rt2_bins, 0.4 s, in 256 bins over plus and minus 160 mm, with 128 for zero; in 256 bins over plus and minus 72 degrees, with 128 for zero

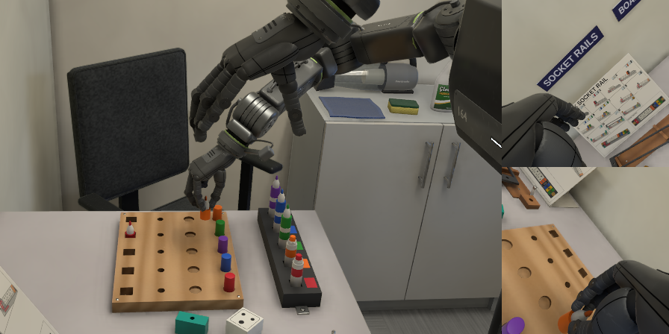R 524 -238 113, 1 -2 -100, 96 27 1, 10, tips 12 27 105, 20 47 106, 5 51 106, -8 34 54, -18 33 48. L 529 265 486, 0 0 -100, -100 0 0, 81, tips 13 10 103, 18 -89 104, 3 -90 105, -11 -90 102, -24 -88 86. Base. Camera 621 836 720, -15 -89 -43, -99 13 7

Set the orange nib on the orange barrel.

0 67 165 142 128 128 150 255 128 128 128 128 128 128 128 128 128 128 128 128 128 128 128 128 128 128 128 128 128 0 128 128 128 128 128 128 128 128 128 128 128 128 128 128 128 128 128 128
